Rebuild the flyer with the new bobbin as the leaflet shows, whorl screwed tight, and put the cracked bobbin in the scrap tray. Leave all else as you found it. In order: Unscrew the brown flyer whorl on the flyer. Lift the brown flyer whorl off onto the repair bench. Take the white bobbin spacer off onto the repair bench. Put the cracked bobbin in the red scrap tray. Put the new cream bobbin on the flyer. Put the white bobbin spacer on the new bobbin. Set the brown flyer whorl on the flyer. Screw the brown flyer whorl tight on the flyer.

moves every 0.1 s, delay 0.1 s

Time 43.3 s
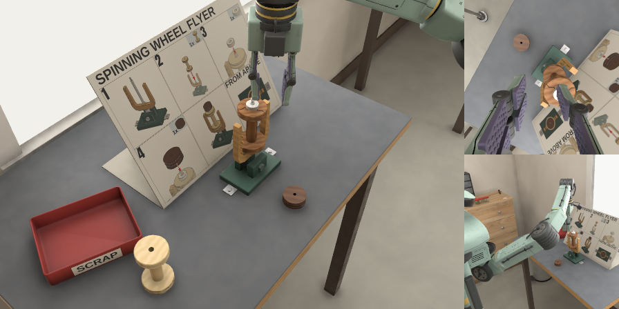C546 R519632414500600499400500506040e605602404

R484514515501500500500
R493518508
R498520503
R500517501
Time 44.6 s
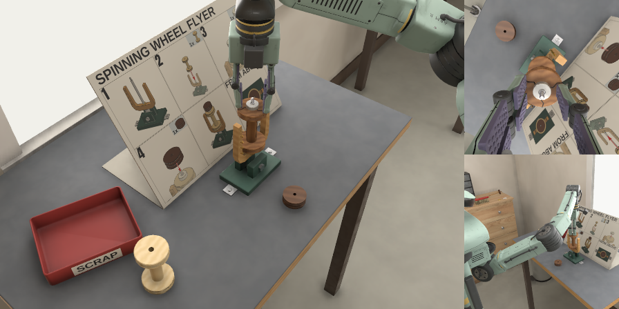C546 R513642420500600500400500506036e598609407

hold
hold
hold
hold
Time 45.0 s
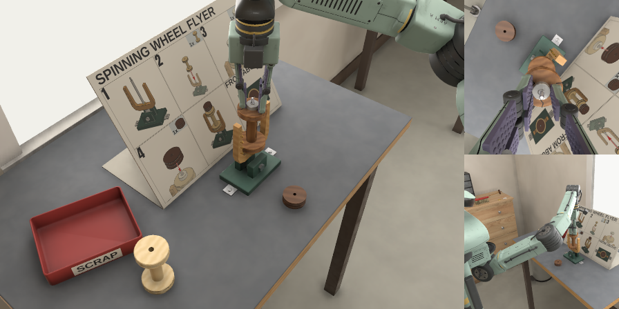C546 R513642420500600500400500506022e598609407

R500500500500500500490
hold
hold
hold
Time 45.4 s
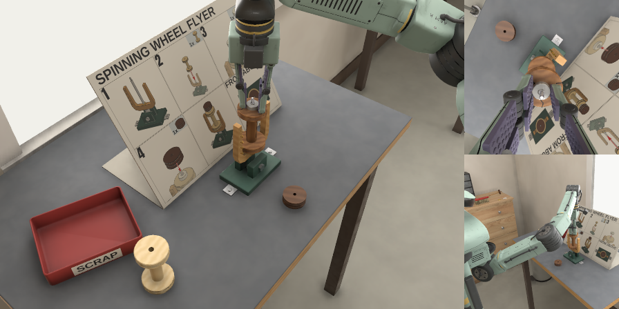C546 R513642420500600500400500506022e598609407

hold
R500489500e499492496
R501479500
R504476501
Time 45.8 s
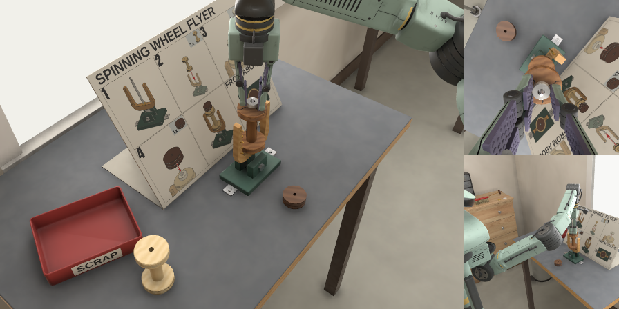C546 R513640420500600500400500506022e598608406

R509481503500501500500
R522488507500504500500
R535494510500507500500e533494502
R546498513500509500500e544496502
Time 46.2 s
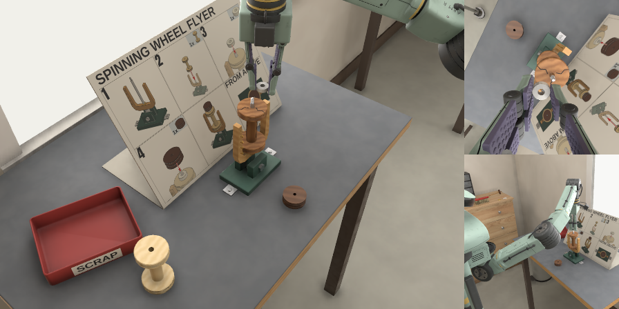C546 R520633422500600500400500510022e600604405

R549503514500510500500e546500502
R548513514500511499500e546506502
R544523513499512499500e543509501
R536534511499513499500e539513501
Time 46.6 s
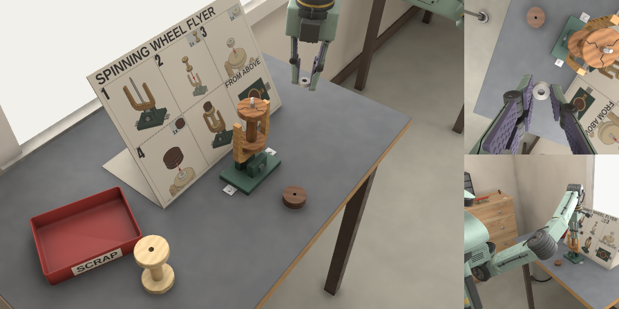C546 R540636427500600501403499525022e620604406

R529542509499513500500e534517502
R520548506500512500500e527519503
R513550504500511500500e520519504
R507552502500511500500e514520505
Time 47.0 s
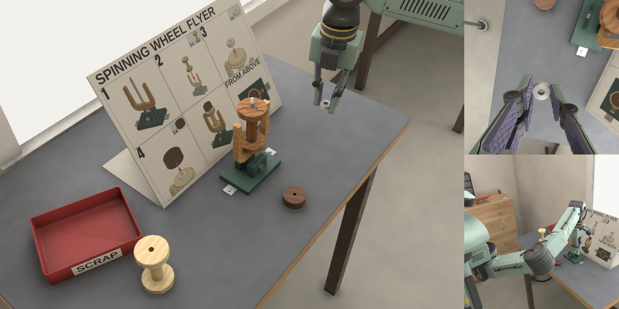C546 R551654431500600500409500542022e635611407

R504552501500510500500e510520505
R502552500500510500500e508520505
R500548500500509500500e504520506
R500537500500507500500e502517505
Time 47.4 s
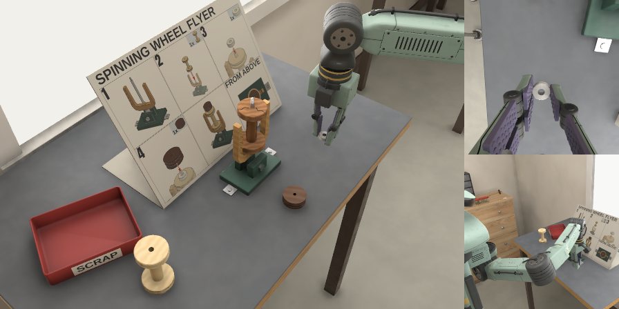C546 R553677431500600500417500556022e640619409

R500527500500504500500e502512503
R500518499500502501500e502507501
R500512500
R500505500
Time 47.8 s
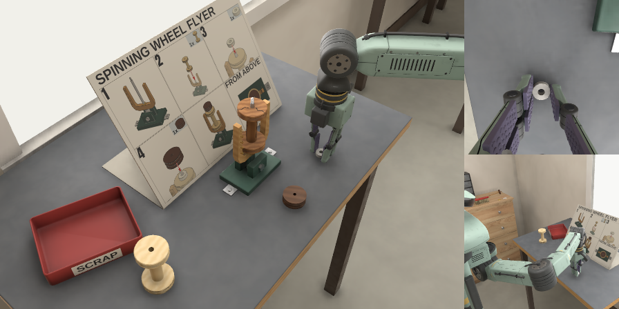C546 R552688431500600500420500560022e640625410

R500502500
hold
hold
R500500500500500500518
hold
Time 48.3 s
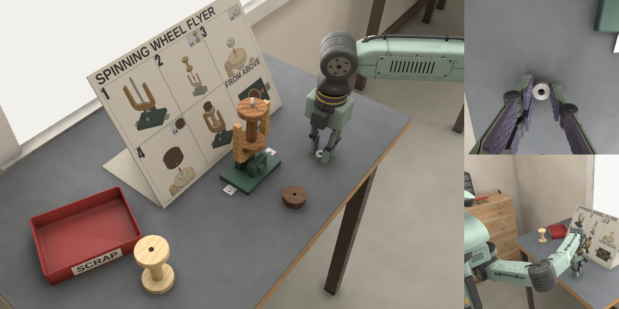C546 R552688431500600500420500560022e641626410

hold
hold
hold
hold
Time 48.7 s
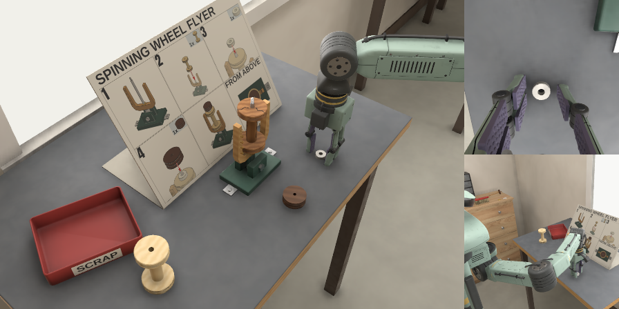C546 R552688431500600500420500560040e641626410

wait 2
R500488500499502501500
R500475500498504502500
R500462500497506503500e503486495
R500453500496508504500e503483494
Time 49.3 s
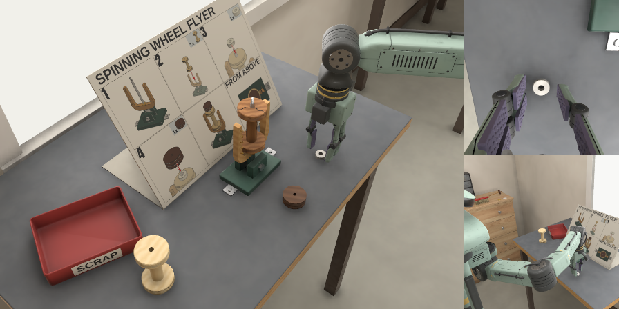C546 R552683431498600499422499562040e641624410

R499446500495510505500e502480493
R498445499495510505500e500481493
R495444498495510506500e498481493
R492446497494510506536e495482494
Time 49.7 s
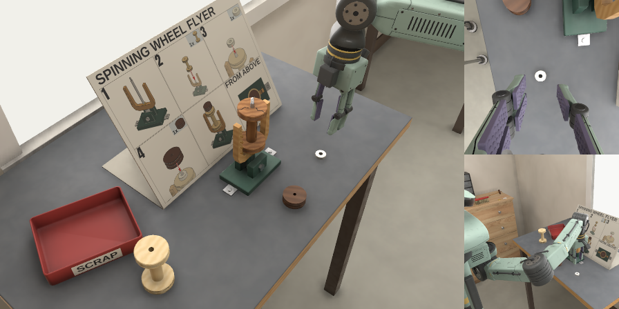C546 R552662431491599493431499572040e642616407

R487447496494511506500e490482495
R480450494494512507500e484490500
R470458492495513508500e479498505
R460466490495513508500e474497506
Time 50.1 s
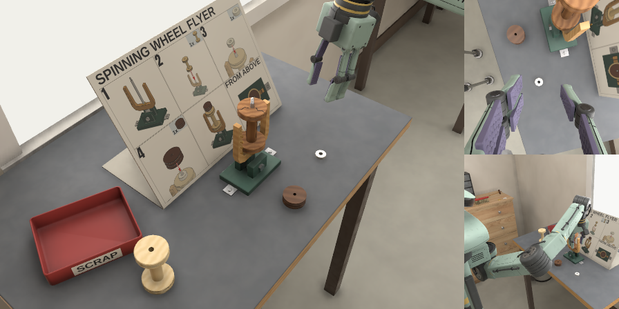C546 R547639429480597487444499583053e638610405

R453481487495511507500e471502508
R449493485496510507500e469509510
R449501486497509507500
R454504487498508506500e475510507
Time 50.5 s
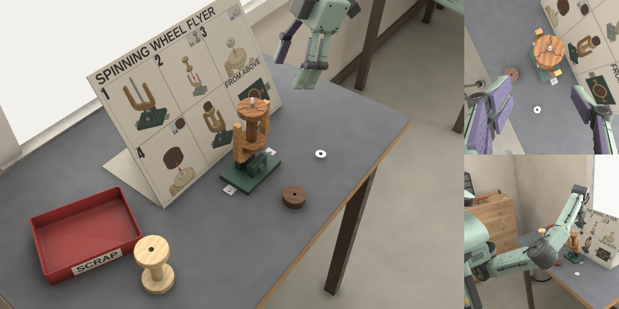C546 R528629424467593485459500591076e626611408

R469510491499506504500e482517509
R482518495499503503500e492519508
R492526499
R498530499
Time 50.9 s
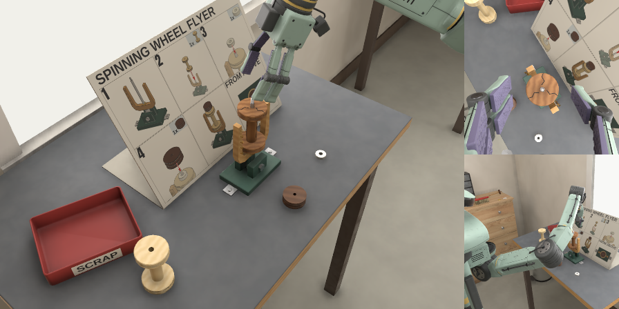C546 R514633420461591486467500594076e618616412

R499529500
R499526500
R499520500e505507502
R500514500e504503501
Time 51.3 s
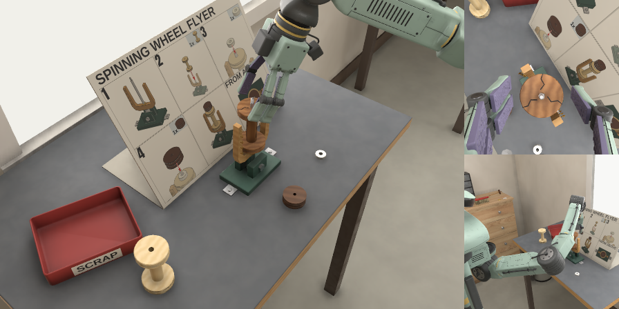C546 R513645420460591486467500594076e620624414

R500506500e503501500
Re501501500
hold
hold
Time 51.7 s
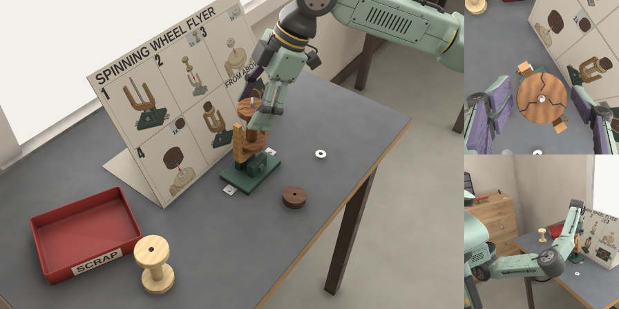C546 R513649420460591486467500594076e621624414

hold
R500500500500500500472
hold
hold
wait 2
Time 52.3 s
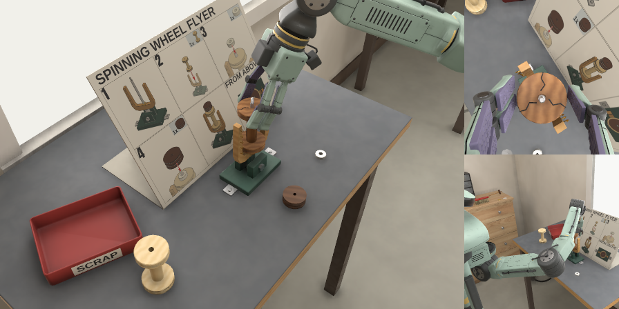C546 R513649420460591486467500594063e621624414

hold
hold
hold
hold
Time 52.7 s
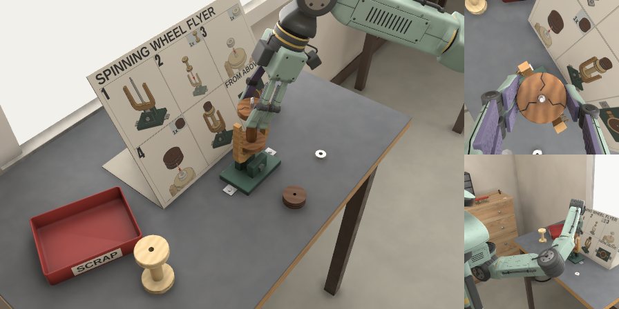C546 R513649420460591486467500594056e621624414

hold
R500489500
R500477500
R500466500
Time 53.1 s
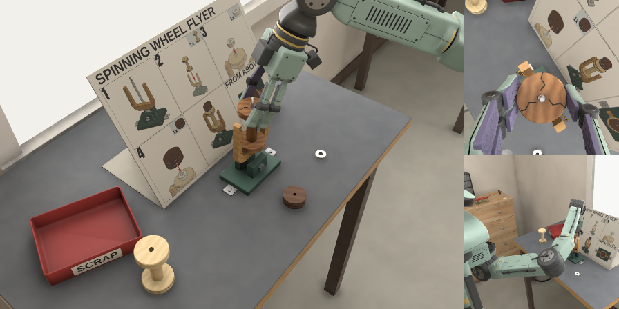C546 R513648420460591486467500594056e621624414

R500459499e490478493
R500457500e489475492
R500456500e487476491
R500459500e488478491
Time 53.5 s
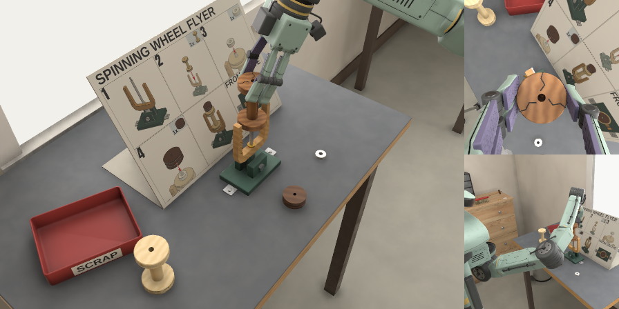C546 R513631420460591486467500594056e617616411

R499464499
R494474496500501500500
R486485492
R474498486500502500500e477500498
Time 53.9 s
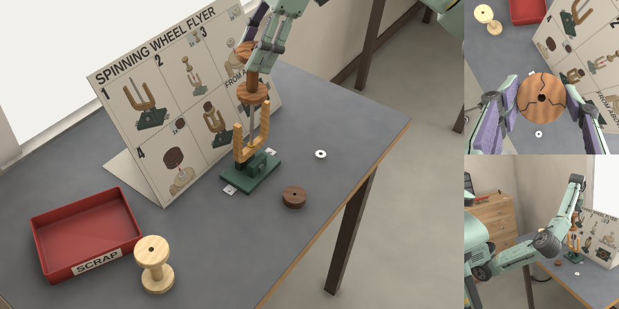C546 R512616419460591486467500594056e611608408

R464506480500503500500e470506500
R459511477501503500500
R457512475501503500500
R457513475500503501500
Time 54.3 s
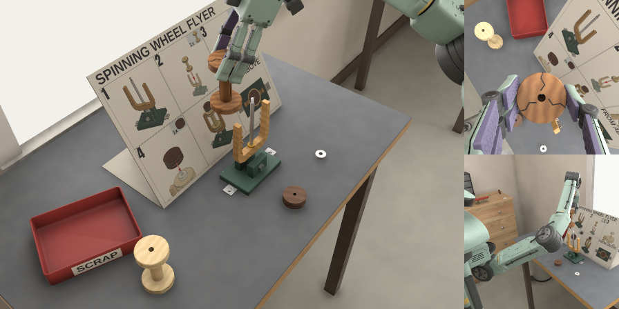C546 R498618411460591487470500595056e599608407

R456513474500503501500e462511494
R456513475500503501500e461511492
R455514474500503500500e462504487
R455514474500504500500e464500483
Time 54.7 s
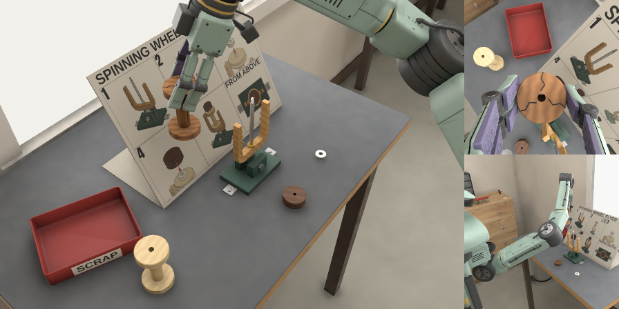C546 R480623401460591489474500597056e583612404

R455513474500504501500e464501481
R454513474500503501500e463503478
R456514475501503501500
R457517475501503501500
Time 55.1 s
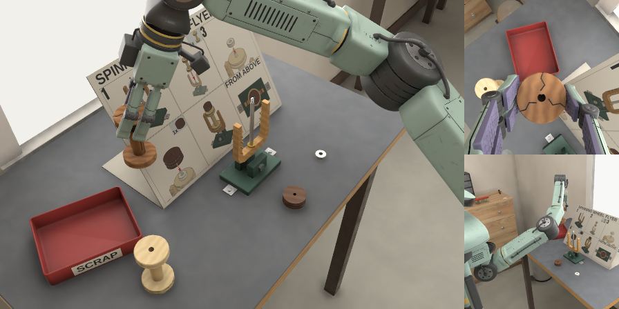C546 R460629390460591491479501598056e567612395

R458521476500504501500
R461527479500504501500
R464533481501504501500e474512479
R474538486501504501500e484514490
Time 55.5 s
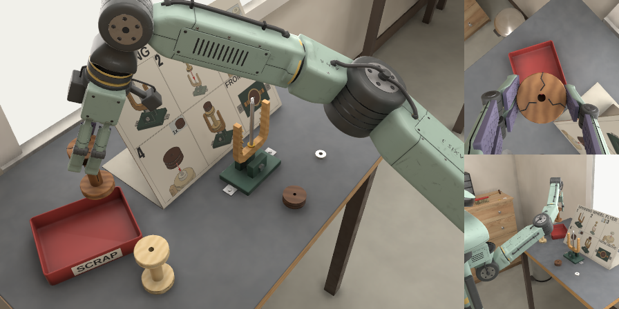C546 R443638379459591493484501599056e552616384

R483539491500503501500e492517500
R492533497500502501500
R498524499500502500500
R501513500
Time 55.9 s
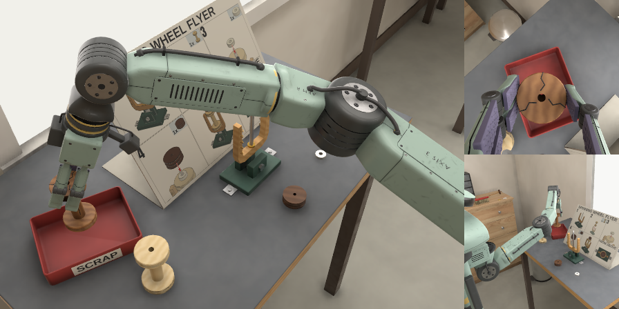C546 R434653375458591495489500599056e547622382

hold
hold
hold
R500510500
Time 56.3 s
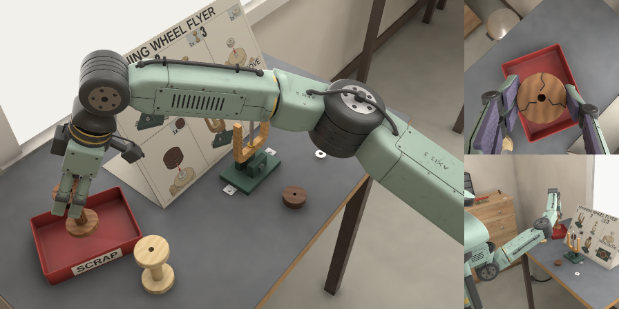C546 R435657375458591496490500599056e547624384

R500520501
R500525501
R500522500
R500517500e502506504
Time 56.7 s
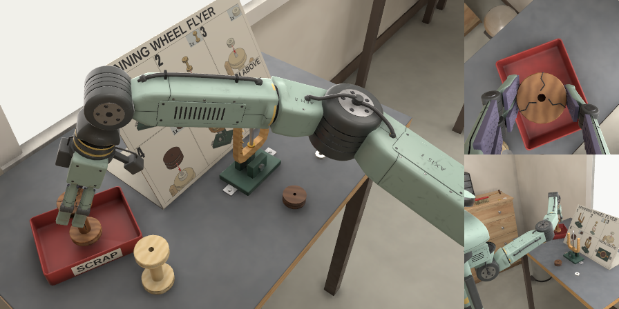C546 R434665375458591496490500599056e548628386

R501512500e502503503
R500505500e503502502
R500502500e502501501
hold
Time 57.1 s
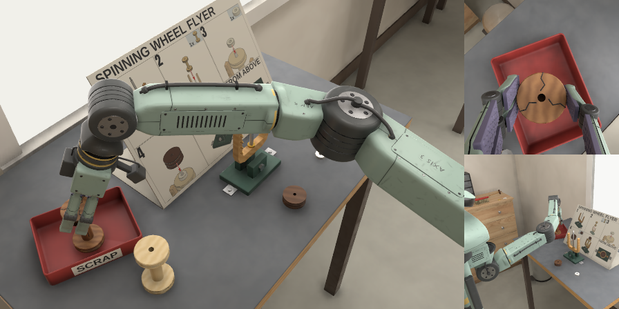C546 R434669375458591496490500599056e549630387

hold
R500500500500500500520
hold
hold
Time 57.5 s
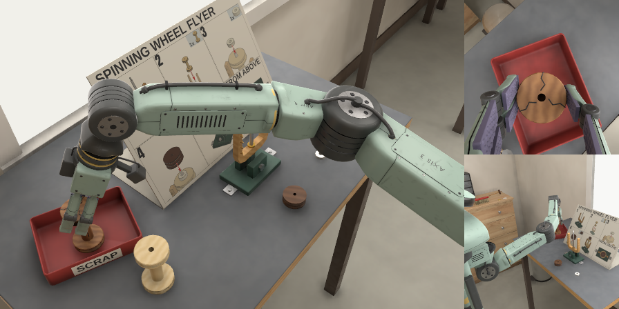C546 R434669375458591496490500599060e549630387

hold
hold
hold
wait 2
R505491500
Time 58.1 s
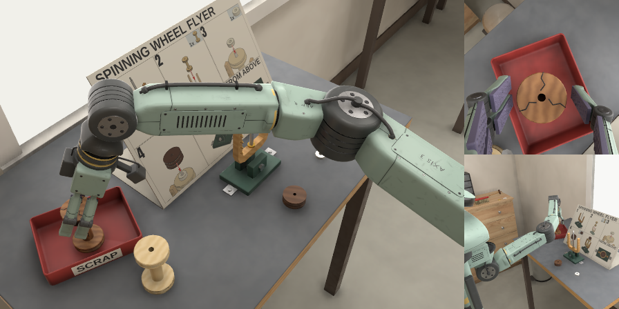C546 R434669375458591496490500599076e549630387

R509481501
R514472501
R517470499
R526475493e520484513
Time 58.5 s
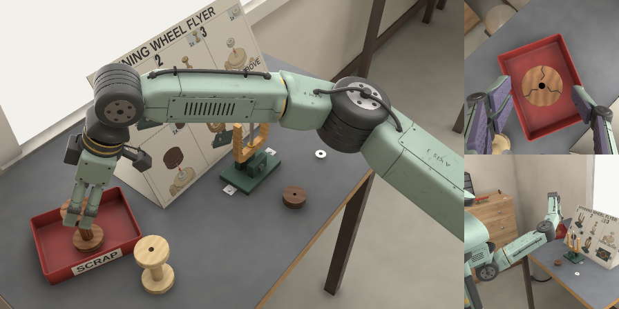C546 R439661375458591496490500599076e551627389

R534483485e526485518
R540491479e530488520
R543497475e530491519
R544500473e530493517
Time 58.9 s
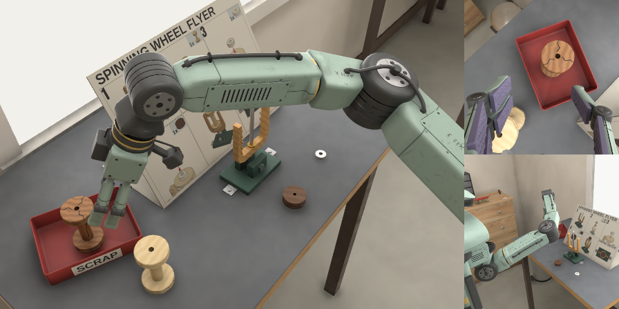C546 R454654368457590496490499599076e562621396

R544500473499499499500e528493514
R540501475e524494511
R534502479e519494508
R524504485e513498506
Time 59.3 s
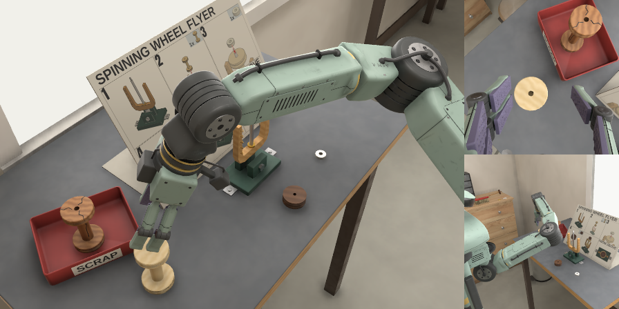C546 R471654357457590496489499599076e574617402

R515506491
R507505495
R502502498
hold
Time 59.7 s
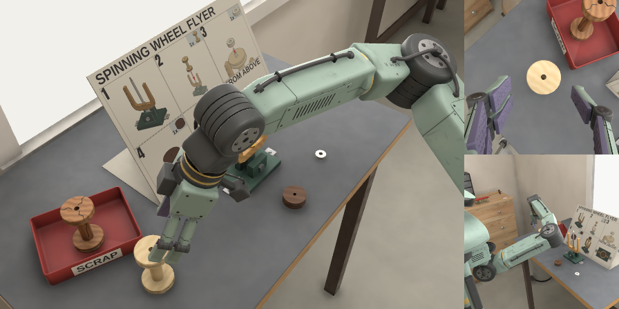C546 R477656354458591496489500599076e578617404

hold
R496506501
R491513502
R487521501
R487525500
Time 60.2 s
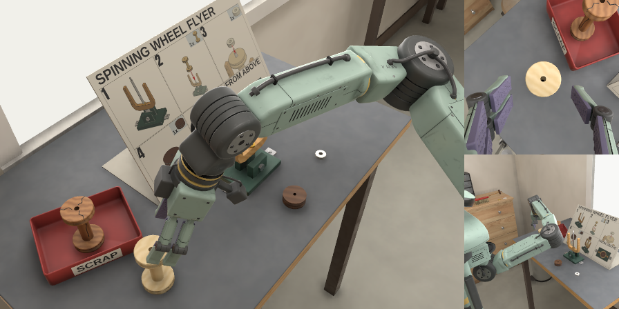C546 R475658354458591495489500599076e577618404

R490523499e492508499
R492517499
R494512499
R496509500
